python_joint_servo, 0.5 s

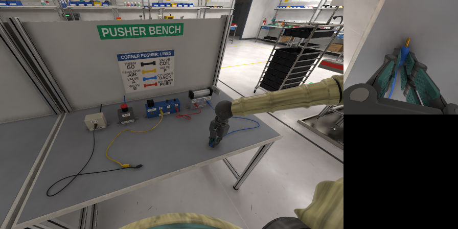R joints 147 62 16 130 -84 -60 -61, 533 -377 842, 1 0 -100, 93 37 1, 12. Torso joints 566. Base. Camera 134 -23 1426, 75 -20 -63, -25 -97 0
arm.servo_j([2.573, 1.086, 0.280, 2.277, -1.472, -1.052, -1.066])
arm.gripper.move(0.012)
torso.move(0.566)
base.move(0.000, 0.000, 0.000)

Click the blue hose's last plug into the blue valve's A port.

arm.servo_j([2.624, 1.036, 0.375, 2.349, -1.713, -1.012, -0.428])
arm.gripper.move(0.000)
